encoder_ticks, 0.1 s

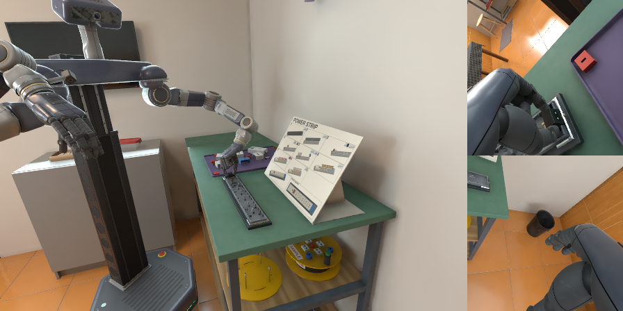R joints 85 81 -43 134 94 -100 35, 321 -260 313, 0 0 -100, 98 17 0, 96, tips 15 -12 123, 21 106 124, 4 106 125, -13 107 122, -28 104 102. L joints 68 77 -108 80 117 -82 -132, 385 291 37, 16 -15 -98, 69 72 0, 9, tips 16 -30 124, 15 -63 125, 6 -45 63, -10 -43 56, -22 -42 51. Torso joints 561. Base. Camera 911 -516 454, -50 80 -33, 86 51 -6
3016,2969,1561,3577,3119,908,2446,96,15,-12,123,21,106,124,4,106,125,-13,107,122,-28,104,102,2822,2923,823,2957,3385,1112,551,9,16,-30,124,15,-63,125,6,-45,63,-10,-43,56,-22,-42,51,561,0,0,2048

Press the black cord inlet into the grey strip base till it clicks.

3016,2969,1562,3577,3119,908,2446,96,15,-12,123,21,106,124,4,106,125,-13,107,122,-28,104,102,2825,2927,828,2963,3387,1108,556,0,17,-50,117,18,-44,118,6,-44,63,-10,-43,56,-21,-41,52,561,0,0,2048
